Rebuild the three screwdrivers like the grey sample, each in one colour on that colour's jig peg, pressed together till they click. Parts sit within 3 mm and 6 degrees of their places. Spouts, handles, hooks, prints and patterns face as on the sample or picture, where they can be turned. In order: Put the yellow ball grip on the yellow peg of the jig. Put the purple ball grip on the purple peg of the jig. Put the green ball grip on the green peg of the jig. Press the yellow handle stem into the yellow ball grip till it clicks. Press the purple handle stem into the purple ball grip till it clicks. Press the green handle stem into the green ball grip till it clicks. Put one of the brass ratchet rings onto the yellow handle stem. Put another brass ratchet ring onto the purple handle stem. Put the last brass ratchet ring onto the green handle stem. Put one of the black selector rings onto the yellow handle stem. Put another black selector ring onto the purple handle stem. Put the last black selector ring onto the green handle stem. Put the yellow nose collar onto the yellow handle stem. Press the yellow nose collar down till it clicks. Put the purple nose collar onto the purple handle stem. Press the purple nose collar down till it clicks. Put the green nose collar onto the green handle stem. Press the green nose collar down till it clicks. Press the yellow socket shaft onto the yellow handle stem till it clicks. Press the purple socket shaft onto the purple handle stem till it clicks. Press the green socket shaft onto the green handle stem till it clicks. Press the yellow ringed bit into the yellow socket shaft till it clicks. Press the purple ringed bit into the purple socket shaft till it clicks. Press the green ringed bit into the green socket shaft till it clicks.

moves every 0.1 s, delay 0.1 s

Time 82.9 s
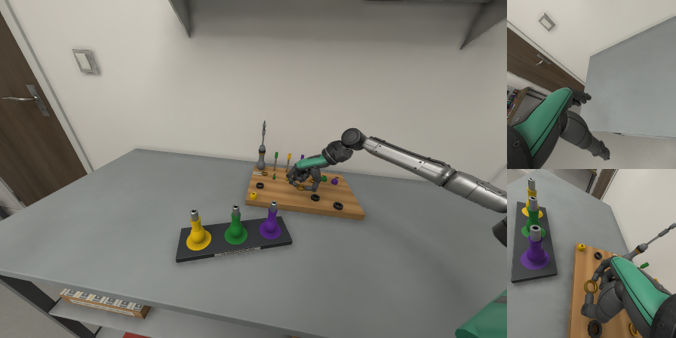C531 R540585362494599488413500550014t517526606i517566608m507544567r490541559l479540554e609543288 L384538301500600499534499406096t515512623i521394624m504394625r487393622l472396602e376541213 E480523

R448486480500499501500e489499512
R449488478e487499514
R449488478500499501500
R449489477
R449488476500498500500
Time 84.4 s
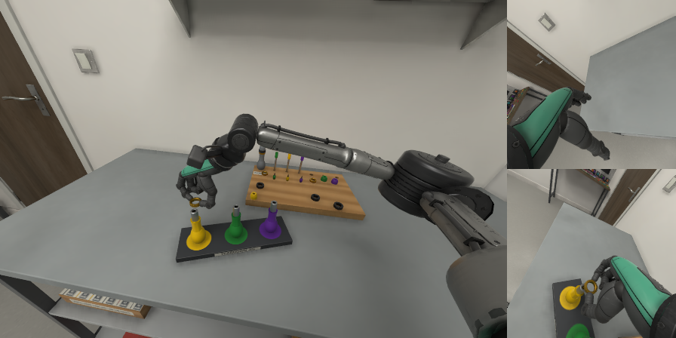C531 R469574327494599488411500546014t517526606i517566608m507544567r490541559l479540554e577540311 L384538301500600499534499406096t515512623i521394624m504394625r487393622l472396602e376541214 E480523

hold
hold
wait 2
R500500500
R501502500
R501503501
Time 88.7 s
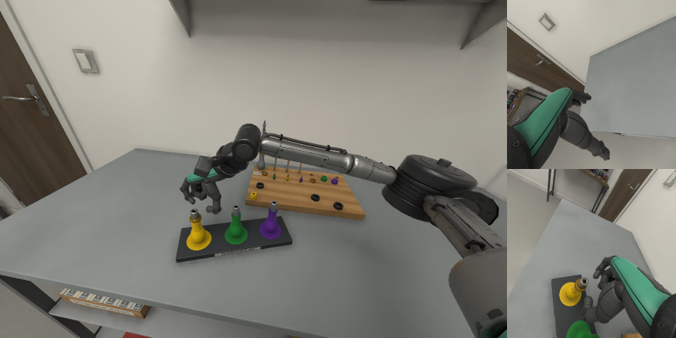C531 R473577330494599487412501548024t517520606i516574607m507543574r490540565l478539559e579542310 L384538301500600499534499406096t515512623i521394624m504394625r487393622l472396602e376541214 E480523

R544495531500505500500
R546499533500505500500
R546502533500505500500e526498484
R545504533500506500500
R545504533500507499500
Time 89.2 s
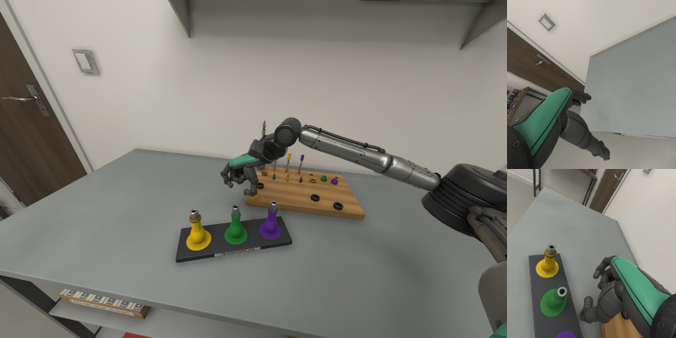C531 R496577346492599488417500555024t517520606i516574607m507543574r490540566l478539559e593542302 L384538301500600499534499406096t515512623i521394624m504394625r487393622l472396602e376541213 E480523

R546506533500507499500
R546506533500507500500
R546507533500507500500
R545507532500507500500
R545508532501507499500
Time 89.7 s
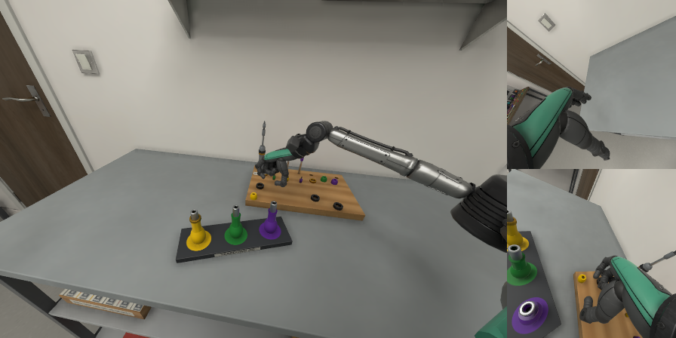C531 R520580364491599489425501566024t517520606i516574607m507543574r490540566l478539559e602543296 L384538301500600499534499406096t515512623i521394624m504394625r487393622l472396602e376541213 E480523

R545509532501507499500e505498496
R545510532500507500500
R545510533500506500500
R544511533501506500500
R544512532501506500500
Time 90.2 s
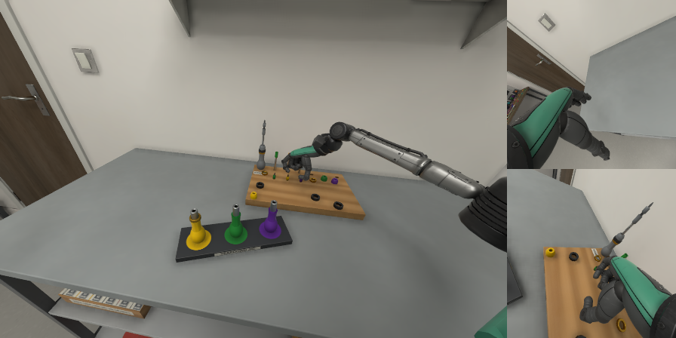C531 R545585381489599490433500574024t517520606i516574607m507543574r490540566l478539559e604543294 L384538301500600499534499406096t515512623i521394624m504394625r487393622l472396602e376541213 E480523

R544514531501506499500
R543516530500505499500
R539518528500504499500
R531519523
R521518515501502500500
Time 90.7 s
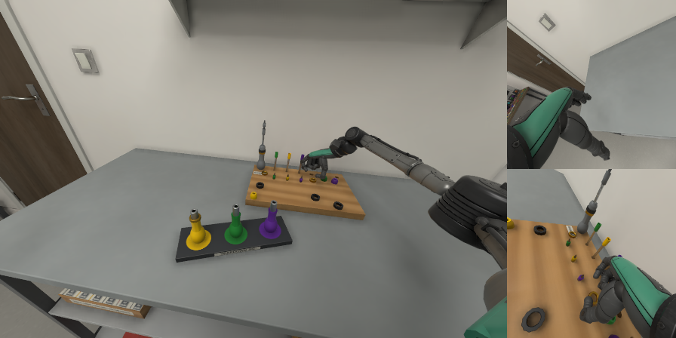C531 R568594398489599491440501580024t517520606i516574607m507543574r490540566l478539559e594547301 L384538301500600499534499406096t515512623i521394624m504394625r487393622l472396602e376541213 E480523

R510515508
R504509503
R501503501
R501501500500500499500
R500500500
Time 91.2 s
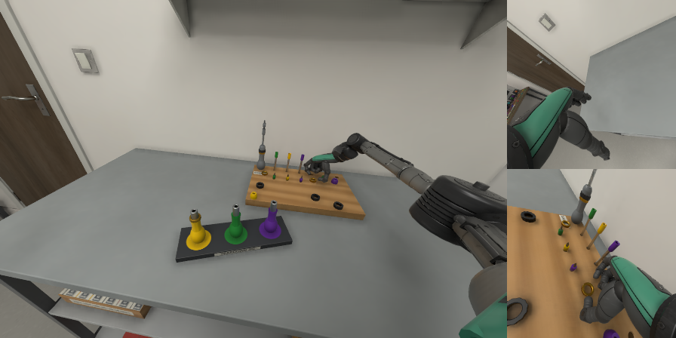C531 R571599400488599492441500580024t517520606i516574607m507543574r490540566l478539559e591548303 L384538301500600499534499406096t515512623i521394624m504394625r487393622l472396602e376541214 E480523

hold
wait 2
R500500500
R500502500
R500504500
R500504500
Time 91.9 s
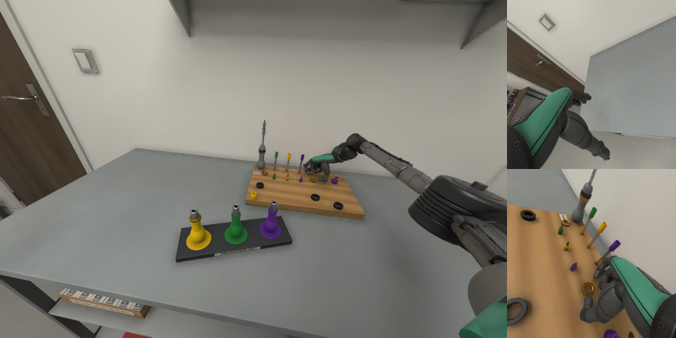C531 R571599400489599492441500580024t517520606i516574607m507543574r490540566l478539559e591548303 L384538301500600499534499406096t515512623i521394624m504394625r487393622l472396602e376541214 E480523

R500505500
R499505499
R499506499
R500505500
R500505500
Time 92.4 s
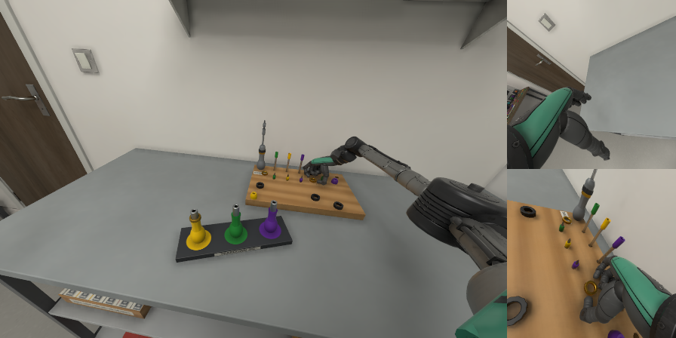C531 R571602400489599491441500580024t517520606i516574607m507543574r490540566l478539559e590550303 L384538301500600499534499406096t515512623i521394624m504394625r487393622l472396602e376541214 E480523

R500505500e499498500
R500504500
R500499500e500502500
hold
hold
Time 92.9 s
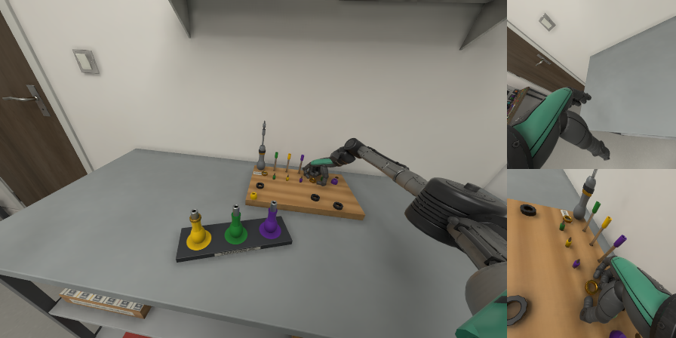C531 R571603400489599491441500580024t517520606i516574607m507543574r490540566l478539559e590550304 L384538301500600499534499406096t515512623i521394624m504394625r487393622l472396602e376541214 E480523

hold
hold
hold
R500501500t500504500i500495500
R500501501
Ri500495500
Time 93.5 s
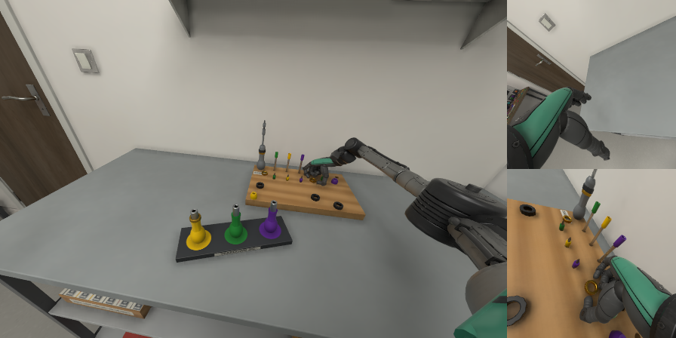C531 R571603400489599492441500580023t517520606i517573607m507543574r490540566l478539559e590550303 L384538301500600499534499406096t515512623i521394624m504394625r487393622l472396602e376541214 E480523

Rt500504500i500495500
hold
Ri500495500
Rt500499500i500499500
Rt500501499i500498499m500500499r500500499l501500499
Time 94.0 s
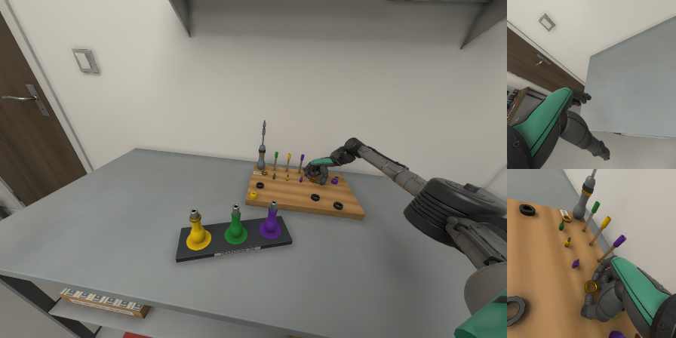C531 R571603400489599492441500580015t517525606i517566608m507543574r490540566l478539559e590550304 L384538301500600499534499406096t515512623i521394624m504394625r487393622l472396602e376541214 E480523

R500497500t501504499i501496498m500500497r500500497l501500497
R500491499t501505499i501495498
R496482494t500506499i501494498m500500497r500500497l501500497
R490476488t500506498i501493498m500500497r500500497
R483474478m500500497l500500498
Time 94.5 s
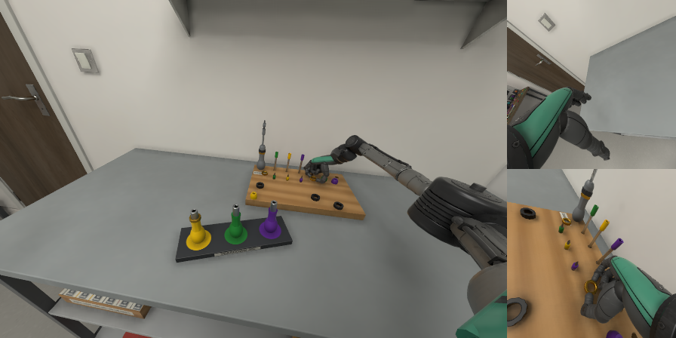C531 R570599399489599492441500580014t518526606i518565607m507543571r490540563l479540556e592549302 L384538301500600499534499406096t515512623i521394624m504394625r487393622l472396602e376541213 E480523

R475475468m500500497r500500497l500500498
R470477461500499501500m500500497l500500498
R467479458m500500497r500501497l500501498
R466481457
R465483457m500501498l500501498
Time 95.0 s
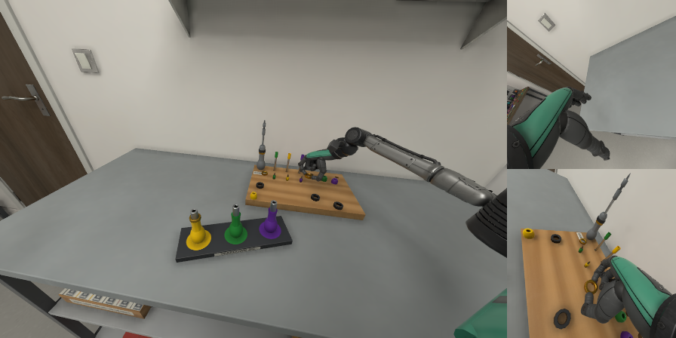C531 R557587383489599492440500580013t517527607i517566608m507544566r491540558l479540553e607544290 L384538301500600499534499406096t515512623i521394624m504394625r487393622l472396602e376541214 E480523

R465484457m500501498r499501499
R465485457
R465485457
R465486456r500501499l500501500
R465488456499499501500
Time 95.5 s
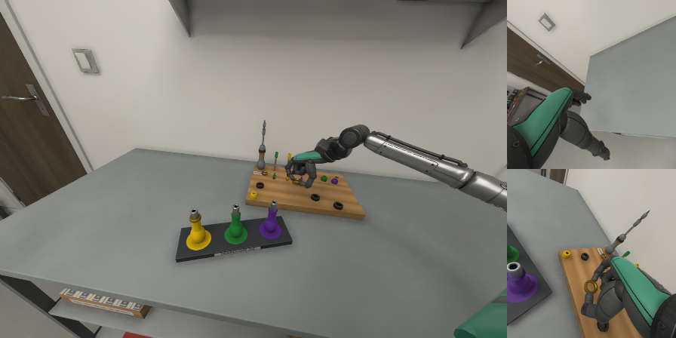C531 R537578358489599492440500580014t518527607i517566608m507545563r490542557l478541551e614541281 L384538301500600499534499406096t515512623i521394624m504394625r487393622l472396602e376541214 E480523

R466489457
R469492462
R474495469
R482498479
R490501488
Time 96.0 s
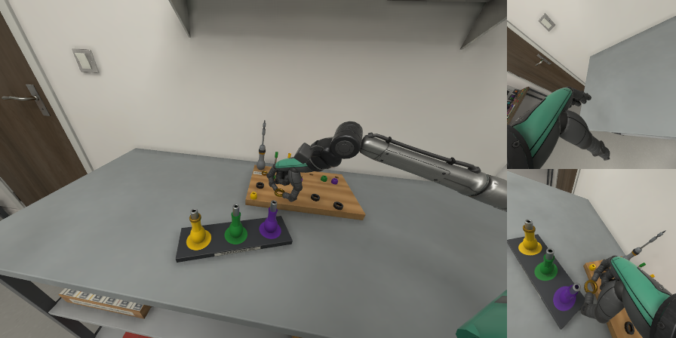C531 R522574339489599492440500580014t518527607i517566608m507545563r490542556l478542551e614540281 L384538301500600499534499406096t515512623i521394624m504394625r487393622l472396602e376541214 E480523

R496502494t499504498i501493497
Rt499501499i501495498
Rm500500502r500500501l501499501
Rr500500502l501499502
Rm500500503
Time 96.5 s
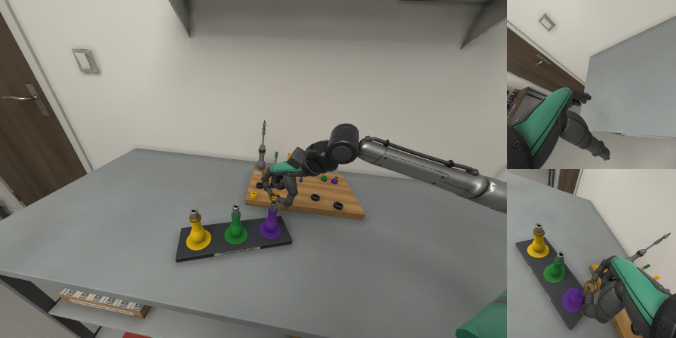C531 R519575336489599492440500580014t517526607i518566608m507544564r490542557l478541552e614541282 L384538301500600499534499406096t515512623i521394624m504394625r487393622l472396602e376541214 E480523

Rr500499502
hold
hold
R500500500
R500502501499500499500e499497502
R500504501
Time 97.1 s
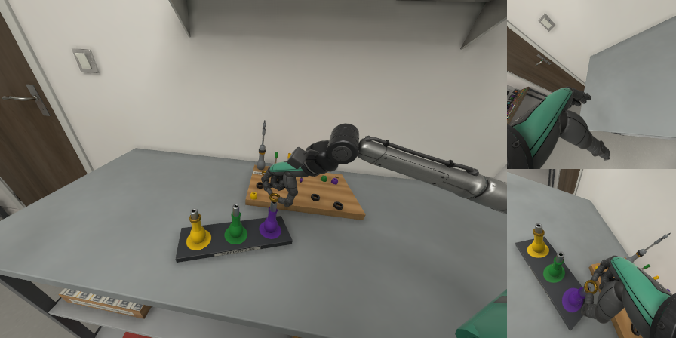C531 R519575336489599491440501580014t517526607i518566608m507545566r490541559l479541553e614540282 L384538301500600499534499406096t515512623i521394624m504394625r487393622l472396602e376541214 E480523

R500504501
R500506500
R500505500
R501505499
R501505499
